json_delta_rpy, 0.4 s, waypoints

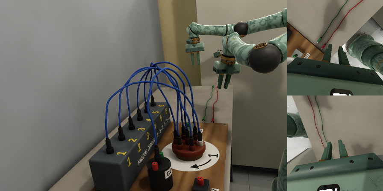R 623 -198 1016, -1 19 -98, 100 2 -1, 21. L 444 126 953, 23 -10 -97, -86 -49 -15, 21. Base. Camera 370 1206 1266, 40 -87 -29, -92 -38 -14

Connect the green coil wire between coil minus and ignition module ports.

{"right": {"position": {"x": -28.8, "y": -63.4, "z": -79.8}, "rotation": {"roll": -23.9, "pitch": -0.3, "yaw": 0.1}, "grip": 0.25}, "left": {"position": {"x": 57.2, "y": 6.9, "z": -62.5}, "rotation": {"roll": 21.9, "pitch": 11.1, "yaw": -6.5}, "grip": 0.26}, "base": {"forward": -0.2, "left": 0.0, "turn_left": 0.0}}
